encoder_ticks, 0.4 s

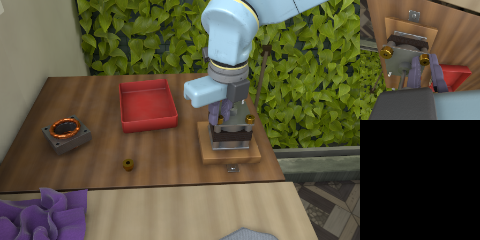R joints 37 26 14 97 -26 67 -154, 506 -232 108, 0 0 -100, 90 43 0, 16. Torso joints 366. Camera 618 214 463, -5 -77 -63, -100 6 1
2474,2349,2207,3157,1755,2811,291,16,366

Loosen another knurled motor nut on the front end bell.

2473,2347,2203,3160,1758,2809,302,26,366
